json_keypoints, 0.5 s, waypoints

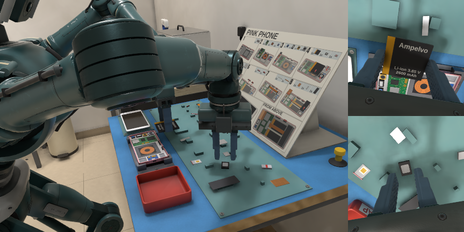R 476 -259 37, 0 -1 -100, 86 -51 0, 25. L 388 -71 60, 2 1 -100, -6 -100 -1, 61. Base. Camera 222 -734 376, 26 88 -40, 95 -31 -9
{"right": {"points": [475.4, -257.9, 156.8, 456.0, -247.3, 36.7, 495.0, -270.4, 36.9]}, "left": {"points": [385.5, -72.4, 179.5, 385.6, -111.7, 59.1, 390.7, -30.8, 60.0]}, "base": [0.0, 0.0, 0.000]}

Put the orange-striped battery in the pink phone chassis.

{"right": {"points": [475.4, -258.0, 156.7, 456.0, -247.4, 36.6, 495.0, -270.5, 36.8]}, "left": {"points": [318.0, -119.6, 163.7, 318.7, -156.9, 43.5, 320.1, -80.7, 44.0]}, "base": [-0.2, 0.0, 0.000]}
